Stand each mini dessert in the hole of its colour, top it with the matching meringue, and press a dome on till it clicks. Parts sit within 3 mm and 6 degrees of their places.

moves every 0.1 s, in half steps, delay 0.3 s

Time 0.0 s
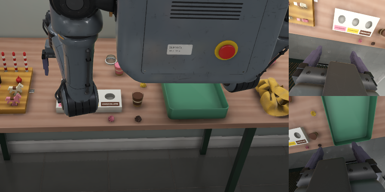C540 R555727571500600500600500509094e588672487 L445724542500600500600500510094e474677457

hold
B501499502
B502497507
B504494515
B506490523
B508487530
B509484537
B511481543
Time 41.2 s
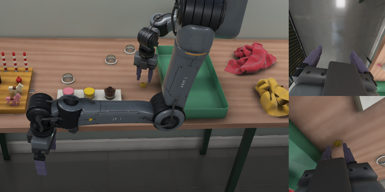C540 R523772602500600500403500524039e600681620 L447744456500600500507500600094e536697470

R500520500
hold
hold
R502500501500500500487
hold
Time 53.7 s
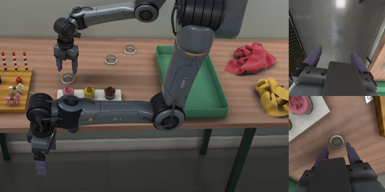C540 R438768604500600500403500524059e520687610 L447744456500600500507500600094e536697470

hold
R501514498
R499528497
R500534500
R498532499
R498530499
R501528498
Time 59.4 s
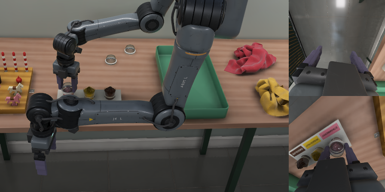C540 R445764568500600500403500524049e523691596 L447744456500600500507500600094e536697470

hold
R503510499
R504492498
R504468498
R501448505
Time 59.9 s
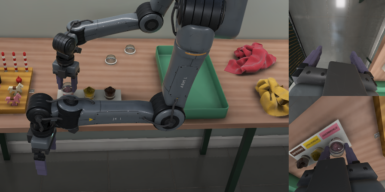C540 R444764568501600500403501524049e523691596 L447744456500600500507500600094e536697470

R514452534
R533468566500500500510
R547492589
R549508597
R548516599
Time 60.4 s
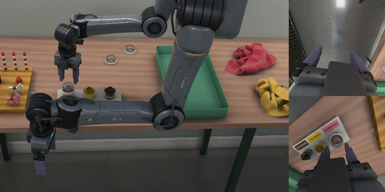C540 R447755573500600500403500524049e527693592 L447744455500600500507500600094e536697470

R548518599
R549520597
R547518596
R549518597
R547518596
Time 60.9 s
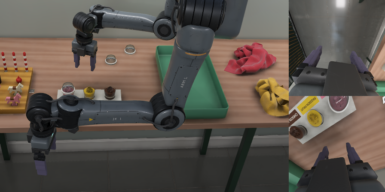C540 R460757599500600500403500524059e540696594 L447744456500600500507500600094e536697470

R548518594e532500529
R549518597
R548520594
R542522589
R534522567
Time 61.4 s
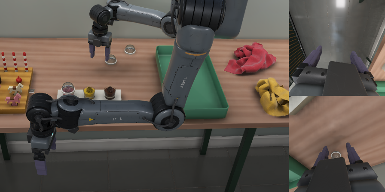C540 R474762626500600499403500524059e549697601 L447744456500600500507500600094e536697470

R523520544
R511514521
R503510507
hold
hold
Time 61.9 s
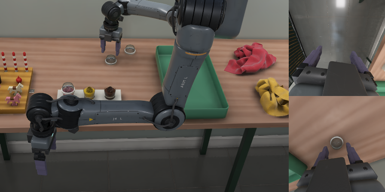C540 R483768644500600500403500524059e555695613 L447744456500600500507500600094e536697470

hold
R500500500
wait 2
R500514500
R500526500
R502532501
R502532501
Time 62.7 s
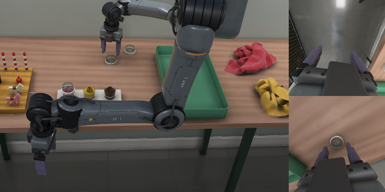C540 R483769645500600500403500524059e556695615 L447744456500600500507500600094e536697470

R500532500
R500528500
R500516500
hold
hold
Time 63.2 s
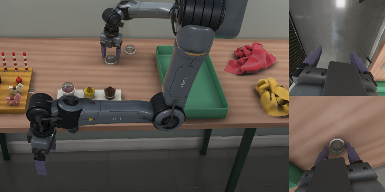C540 R483777645500600500403500524059e558694620 L447744456500600500507500600094e536697470

R500500500500500500487
hold
hold
hold
hold
hold
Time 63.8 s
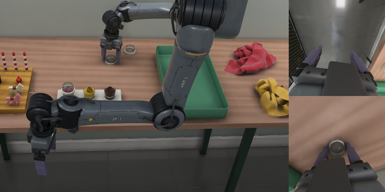C540 R483779645500600500403500524055e558693621 L447744456500600500507500600094e536697470

R499474497
R500448488
R500436461e495518434
R503438432e491524394
R506452408e499518385
R508466397
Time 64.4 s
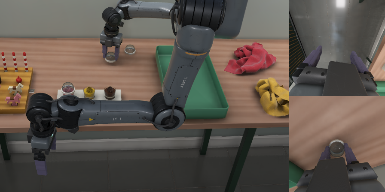C540 R483773644500600500403500524046e558694618 L447744456500600500507500600094e536697470

R508474393
R507478392
R505480391
R507480392
R507480392
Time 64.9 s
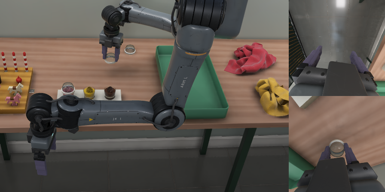C540 R485761620500600500403500524046e560698592 L447744456500600500507500600094e536697469

R507480392
R506486394
R506494401
R503506425
R503518453
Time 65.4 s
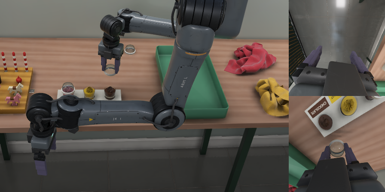C540 R486755590500600500403500524046e568697584 L447744456500600500507500600094e536697469

R501518479
R500512496
hold
hold
hold
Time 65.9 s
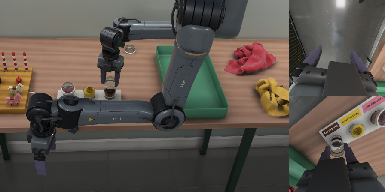C540 R488757573500600500403500524046e568697590 L447744456500600500507500600094e536697469

hold
hold
R498512499
R498524499
R500524500
R500518500500500500503
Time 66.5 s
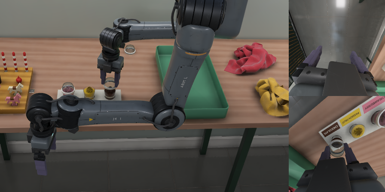C540 R487758573500600500403500524046e568697590 L447744456500600500507500600094e536697470

hold
R500502500
R500506500
R502512501
hold
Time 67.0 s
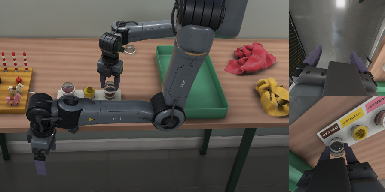C540 R487763573500600500403500524049e566697597 L447744456500600500507500600094e536697470

hold
hold
R501508498
R501514498
R501520498
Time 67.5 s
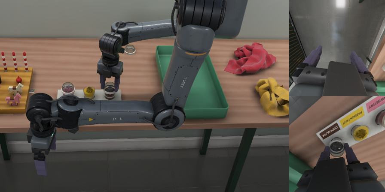C540 R487764573500600500403500524049e566697599 L447744456500600500507500600094e536697470

R503524499
R503524499
hold
R503524499
hold
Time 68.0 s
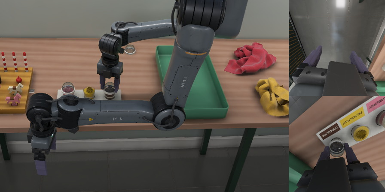C540 R487764573500600500403500524049e565697600 L447744456500600500507500600094e536697470

R503522499
R503510499
R501492498
R501468498
R500448507
R506452536
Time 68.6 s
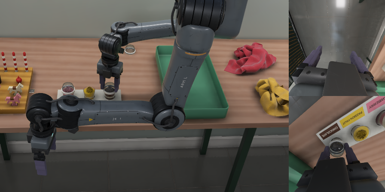C540 R487764573501600500403501524049e565697599 L447744456500600500507500600094e536697469

R514466574500500500510
R520488598e511494458
R520506606e503498483
R519514607e497500498
R519514607e494502506
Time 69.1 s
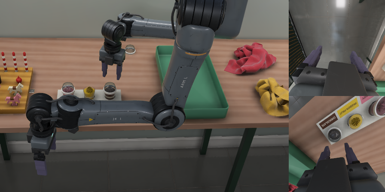C540 R489754583500600499403500524049e570696583 L447744456500600500507500600094e536697470

R519514607e493504512
R519516607e486506515
R519516607e476508521
R519514607
R518514609
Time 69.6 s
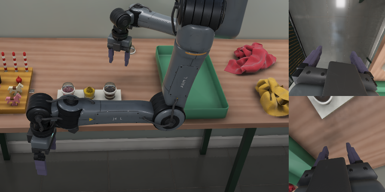C540 R494757610500600499403500524059e569696580 L447744456500600500507500600094e536697470

R518514609
R519514607
R520514606
R519516605
R517518599
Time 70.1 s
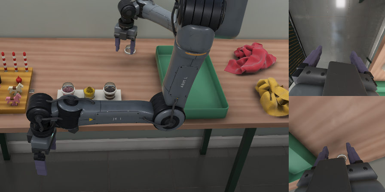C540 R500762642500600499403500524059e561698589 L447744456500600500507500600094e536697470

R515520577
R511520548
R505514522
R502508508
hold
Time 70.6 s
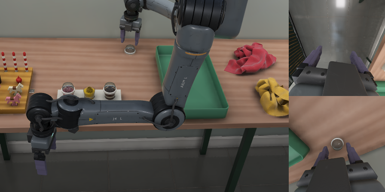C540 R504766666500600499403500524059e560696610 L447744456500600500507500600094e536697470

R500502500
hold
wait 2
R500514500
R500528500
R502532501
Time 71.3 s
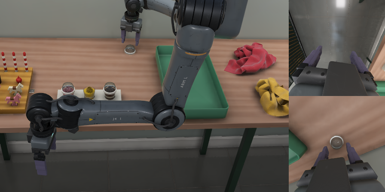C540 R505769669500600500403500524059e562695614 L447744456500600500507500600094e536697470

R502532501
R500532500
R500528500
R500516500
hold
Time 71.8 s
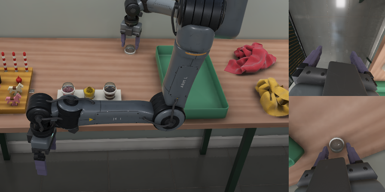C540 R505774669500600500403500524059e565694618 L447744456500600500507500600094e536697470

hold
R500500500500500500487
hold
hold
hold
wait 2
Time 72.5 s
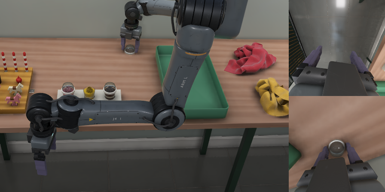C540 R505779669500600500403500524059e566693620 L447744456500600500507500600094e536697470

hold
hold
R497478493
R492458481
R480456451500502500500
R470464421500504500500
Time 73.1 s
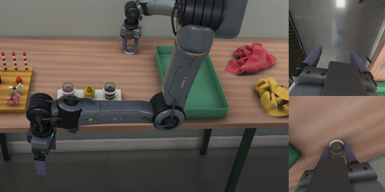C540 R505779669500600500403500524046e566693620 L447744456500600500507500600094e536697470

R463474406500504500500
R460478404
R462480405500502500500
R463480403500504500500
R463482403
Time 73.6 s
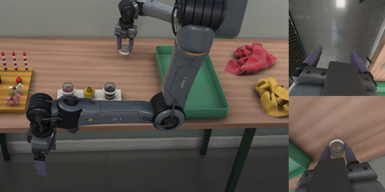C540 R498768651500600500403500526046e564697606 L447744455500600500507500600094e536697469

R461482402498502499500
R462480405500502500500
R462480405500504500500
R464482404
R461482402
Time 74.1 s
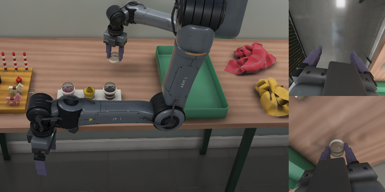C540 R487763625500600500404500529046e564698593 L447744456500600500507500600094e536697469

R460482404499502502500
R462480405500504500500
R462480405
R463482403498502499500
R463488406497504501500
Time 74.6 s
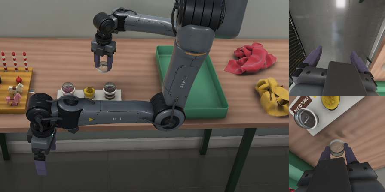C540 R477758598500600501405500531046e562698590 L447744456500600500507500600094e536697469

R465496414
R474510438500502500500
R485518463
R495516485
R499510495
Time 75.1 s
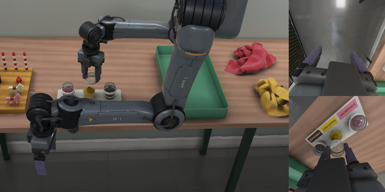C540 R467755573500600500406500534046e553698588 L447744456500600500507500600094e536697469

hold
hold
R500500500
hold
hold
R500512500
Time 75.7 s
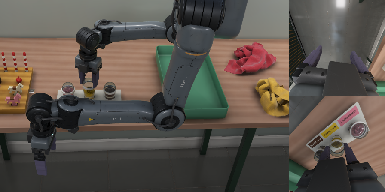C540 R466758570500600500406500534047e550698590 L447744456500600500507500600094e536697470

R500522500
R499524502
R499518502500500500503
R502510501
hold
R500502500
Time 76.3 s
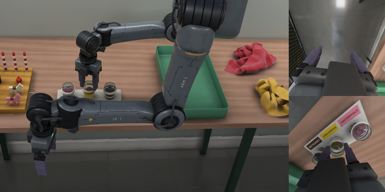C540 R466762570500600500406500534047e549698593 L447744456500600500507500600094e536697470

R498506499
R500508500
R500506500
hold
R501502498
